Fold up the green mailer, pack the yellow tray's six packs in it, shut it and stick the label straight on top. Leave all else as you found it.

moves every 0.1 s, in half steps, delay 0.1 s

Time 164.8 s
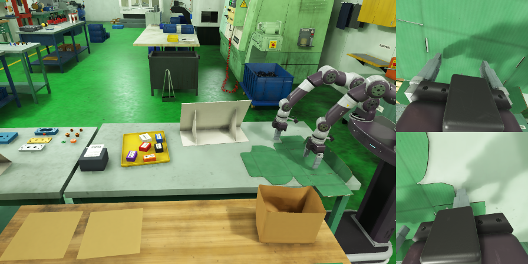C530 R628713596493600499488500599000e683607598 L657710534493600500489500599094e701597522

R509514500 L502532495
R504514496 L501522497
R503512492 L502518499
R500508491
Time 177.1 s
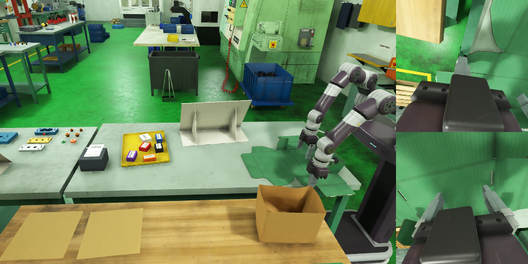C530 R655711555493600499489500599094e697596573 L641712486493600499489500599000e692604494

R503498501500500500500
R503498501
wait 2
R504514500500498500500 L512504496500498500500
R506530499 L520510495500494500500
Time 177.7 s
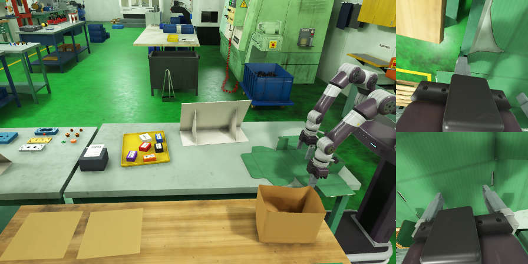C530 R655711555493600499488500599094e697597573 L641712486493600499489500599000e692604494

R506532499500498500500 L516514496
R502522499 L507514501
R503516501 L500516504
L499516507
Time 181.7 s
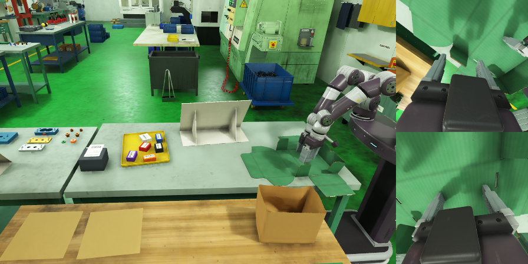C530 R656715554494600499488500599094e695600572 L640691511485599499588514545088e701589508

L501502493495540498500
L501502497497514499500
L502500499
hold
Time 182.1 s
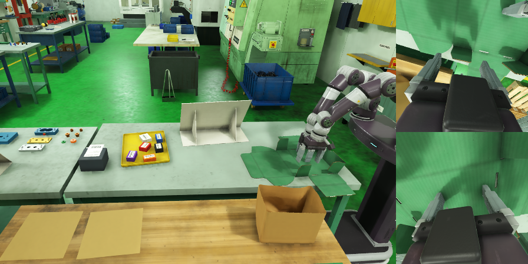C530 R656715554494600499488500599094e695600572 L640691509486599499598514513094e701590507

hold
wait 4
L499500498
hold
hold
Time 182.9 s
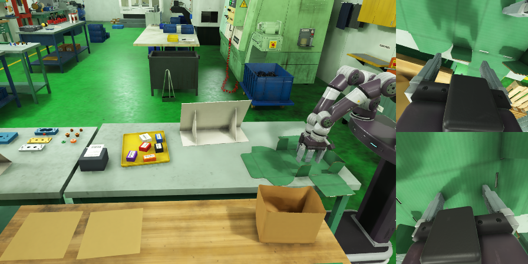C530 R656715554494600499488500599094e695600572 L640691509486599498598514513094e701590507

hold
L502530499501500497500
L501560497501500493500
L501570497
L502556499
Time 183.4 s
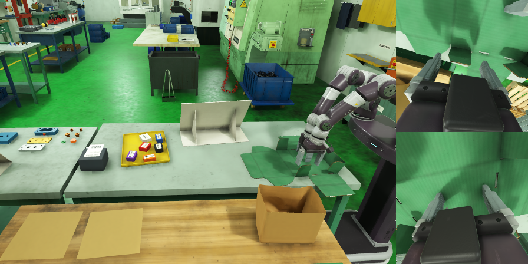C530 R656715554493600499488500599094e695600572 L640697508489599499599511513094e697594507

L512528501500500500500
L520500504501500497500
L524478504500500496500
L529470504501500493500
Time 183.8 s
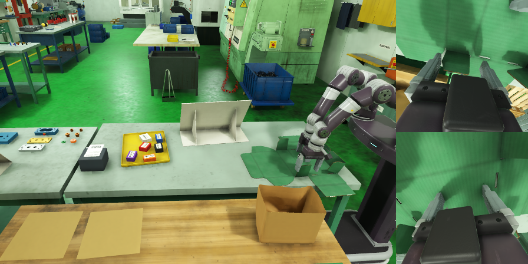C530 R656715554494600499488500599094e695600572 L642704509491600499599509513094e695597507

L538468504501500488500
L545468504501500484500
L552472505502500481500
L560480508503500479500
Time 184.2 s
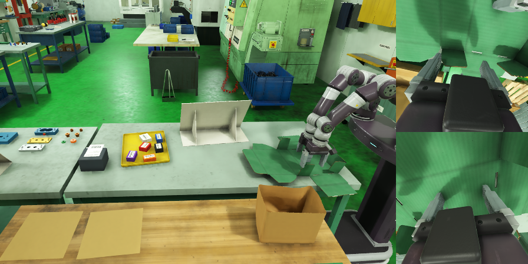C530 R656715554494600499487500599094e695600572 L648697509496600500599504513094e699591507

L563488509504500478500
L564498508504500476500
L563508505503500474500
L558516505502500477500
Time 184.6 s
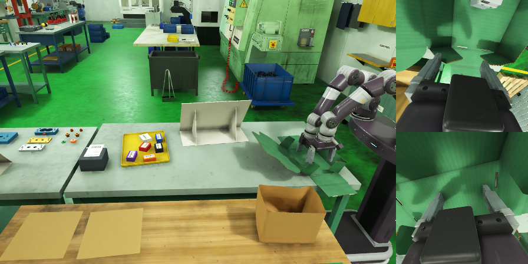C530 R656715554494600499487500599094e695600572 L658692511506600501599494513094e704587507

L549524505503500479500
L540528504502500481500
L530534503501496488500
L521538501499494498500
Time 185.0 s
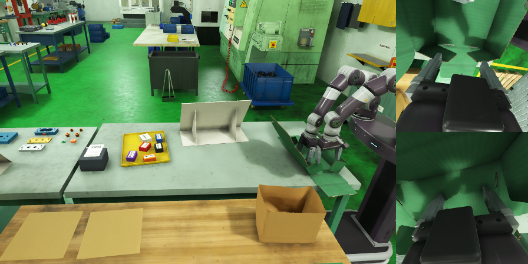C530 R656715554493600499487500599094e695600571 L667692512514599502598486513092e705586508

L509538500499494503500
L496534500500498504489
L488534499501498502500
L489534501501500502479
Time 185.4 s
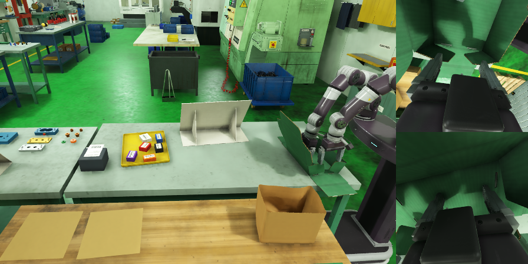C530 R656715554492600499487500599094e695600571 L669694513506600500599494516087e708584509

L491532500500500504500
L494530501501500506490
L496532502
L497526504501500497491
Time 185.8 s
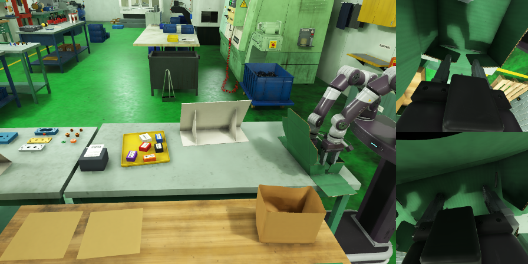C530 R656715554493600499487500599094e695600571 L668697513499600500599501517048e709584509

L499530503
L496522502501502497500
L498524501502502504500
L498524501500502509500
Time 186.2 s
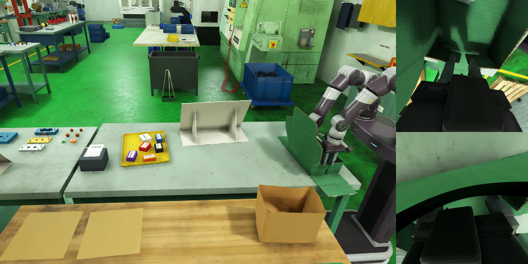C530 R656715554493600499487500599094e695600571 L668698513499600499599502517035e708585509

L498524501501502506500
L501524502
L501524502501500497500
hold
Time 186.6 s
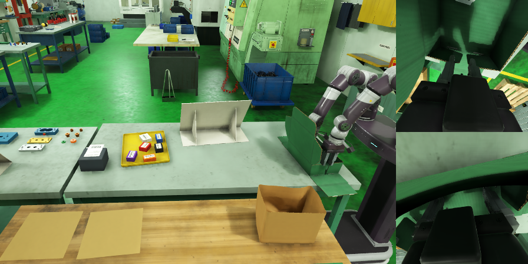C530 R656715554493600499487500599094e695600571 L667698513492600499598508516035e710584510

hold
L503524501502502495494
hold
hold
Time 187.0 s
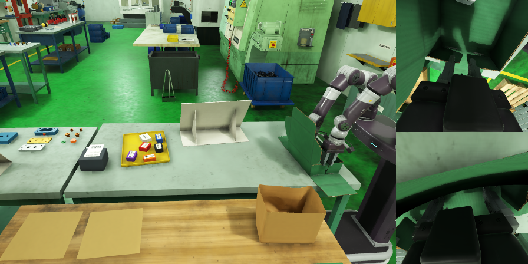C530 R656715554493600499487500599094e695600572 L667698513492600499598508516027e710584510

L500516500501500497500
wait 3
L500516500501500497503
L500516500501500497503
L500516500501500497503
L500516500501500497503
L500516500501500497503
L500516500501500497503
L500516500501500497503
L500516500501500497503
L500518500501500497503
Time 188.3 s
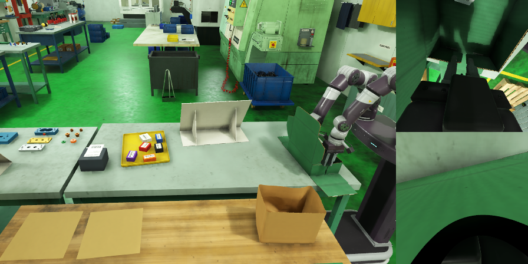C530 R656715554493600499487500599094e695600572 L667699513493600499598507516026e709584510

L500518500501500497503
L500516500501500497503
R501512502500500500486 L499516498501500497503
R504488504499496498500 L499508498501500497503
R507460510500494496481 L500500500501500497503
R508428512501496493500 L500500500502500499496
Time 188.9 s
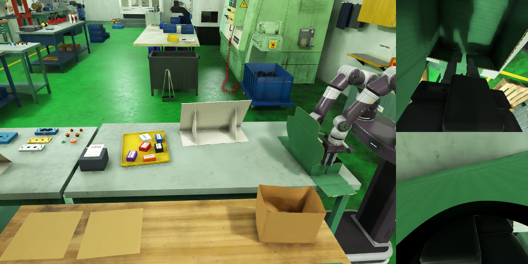C530 R657713555494600499485500599068e695599572 L667698513494600499598506516028e710584510

R514414515503500487487
R515412526504500485500
R512422541503500483500 L504502500
R507450564503500483500
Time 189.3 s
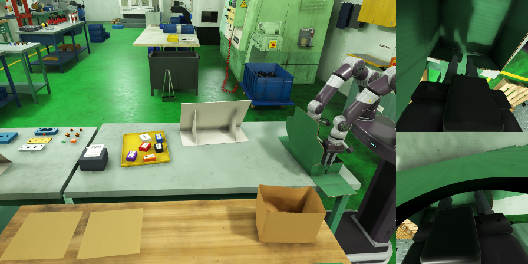C530 R658696559502600500484500599054e701589577 L667698513493600500598507516023e710584510

R502478580503500483500
R500504580503500483500
R499526570504500485500
R502554544501500497500
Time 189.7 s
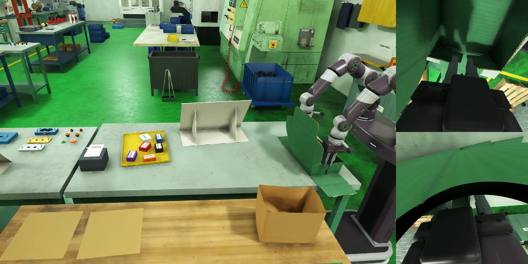C530 R658693574514599501484501599054e700587585 L667698513493600500598507516023e710583509

R504574518501500511496
R508578503501500511500
R508570498501500506476
R507552496
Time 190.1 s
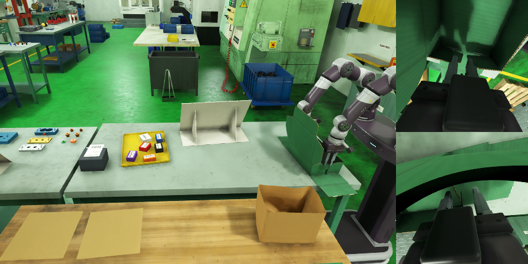C530 R659708578511599502484500599037e694594586 L667698513493600500598507516023e710583509

R506534495499500503474
R504516491
R504508489500500500500
R504510491
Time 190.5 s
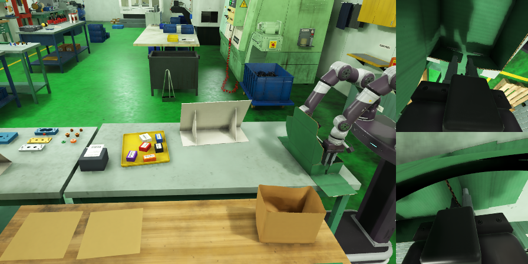C530 R659713577509600501484500599007e692598585 L667698513493600500598507516023e710583510

R504512496
R504518500
R505526502
R505526502
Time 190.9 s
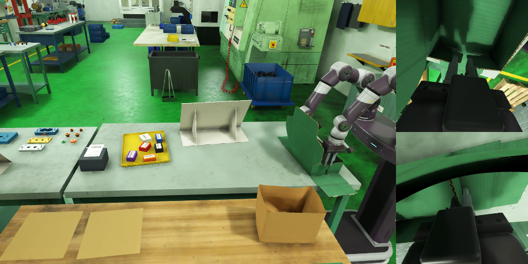C530 R659714576509600501485500599007e692598584 L667698513493600500598507516022e710584510

hold
L498500501
hold
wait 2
L498476501
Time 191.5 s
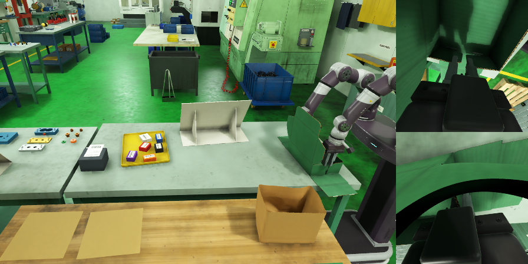C530 R660715576509600501484500599007e691599584 L668698513494600500598506517023e710584510

L500454496500498500503
L509460469500488500497
L519484439501470497486
L520504423501442497500
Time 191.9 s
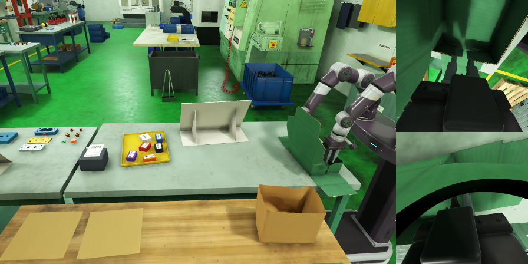C530 R660715576509600501484500599007e691599584 L668692511493600500598507520020e714580508

L518512420501418497495
L516514420503406496500
L516514420503404496495
L516516420502404495500
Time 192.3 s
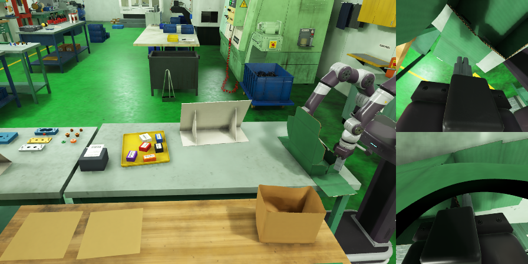C530 R660715576509600501484500599007e691599584 L673693494495600499575504566002e715580500

L517520422502404495500
L514530426500402496500
L513542436501408497500
L509560455499436498500
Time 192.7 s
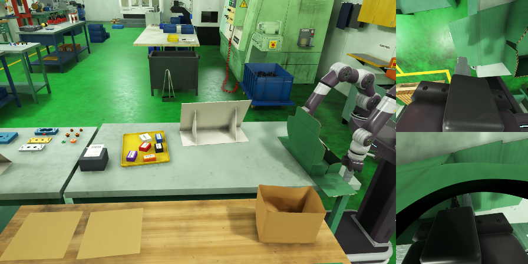C530 R660715576509600501484500599007e691599584 L676698478499600500515500599000e713583490

L504572478499466498500
L504564494
L502546499498496501500
L500534500
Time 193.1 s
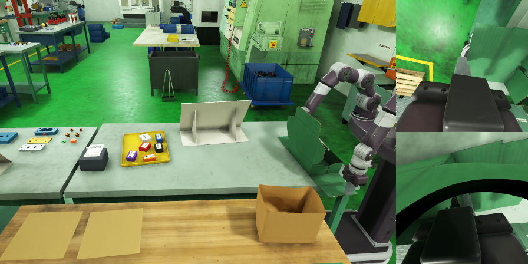C530 R660715576509600501484500599007e691599584 L678711472500600501484499599000e706592484

L498526501
L501514502
L501504502
hold
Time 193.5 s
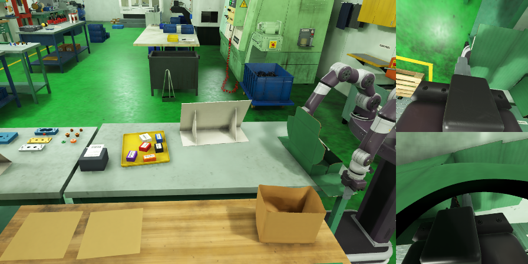C530 R660715576509600501484500599007e691599584 L678717472500600500484500599000e703596483

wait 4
L499498503
hold
hold
hold
L501516497514500502500
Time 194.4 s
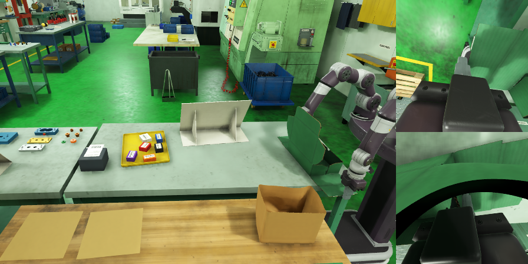C530 R660715576509600501485500599007e691599584 L678717472500600500484500599000e703596483

L502532495530500503500
L499536498538500505500
Re495512498 L496530506539500507500e498544443
L497520513538500508500e501540448
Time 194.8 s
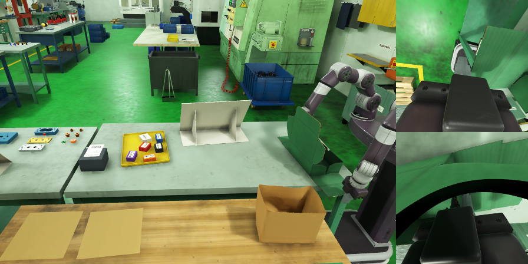C530 R660715576509600502484500599007e691599584 L678723471497598521484479597000e703602475

L495512516538500508500e502538454
L496504522536500513500
L495498521531500518500
L496484515520500513500
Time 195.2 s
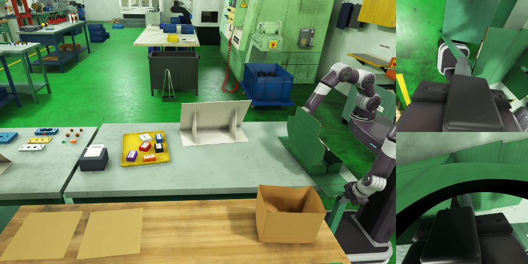C530 R660715576509600502485500599007e692599584 L677725475490589545487454588000e703609466

L498470510507500505500
L499458507
L500454509
L499454516
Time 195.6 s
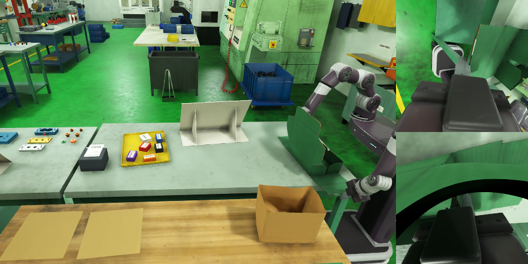C530 R660715576509600502485500599007e692600584 L677719476486586550490449585000e706607465

L497456521
L497460526498500496500
L496464531496500496500
L496466536500500500500
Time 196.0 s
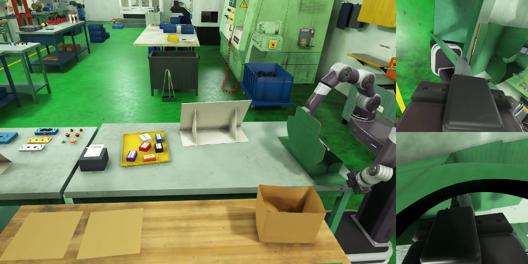C530 R660715576509600502485500599007e691600584 L677710480487586549489450586000e709599469

L494470537507500505500
L496482527
hold
hold
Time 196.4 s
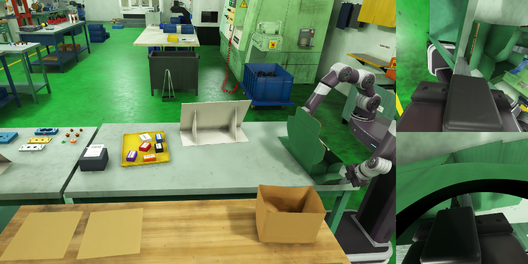C530 R660715576509600502485500599007e691600584 L676704485485585551490448585000e710595473

hold
L498482519
L495464534500500500514
L494456546500500500506
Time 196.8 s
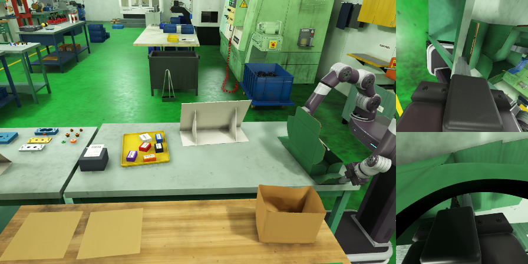C530 R660715576509600502485500599007e692600584 L675702487485585551490448585000e711593474

L493462553503500501511
L494474550505500502500
L494488546509502500531
L493504539514502502500
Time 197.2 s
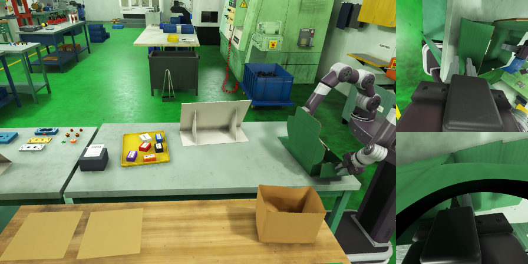C530 R660715576509600502484500599007e691600584 L674695496485584552490446584031e714588481

L494518532519502502514
L495524530517502503500
L496522536514500502500
L495508547510500493500
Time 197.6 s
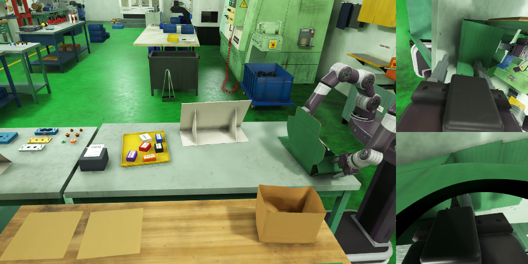C530 R660715576509600502484500599007e692600584 L672699503484577562492436577060e710592481

L496494555504500487500
L495484552499500489500
L496484542496500496500
L496488536490500498500
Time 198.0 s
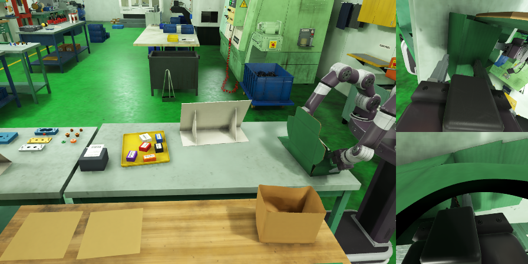C530 R660715576509600502484500599007e692600584 L671697513489576564487435575060e707593486

L496494533483502497503
L497502521476502496503
L499508512470500495495
L500510504468500494500
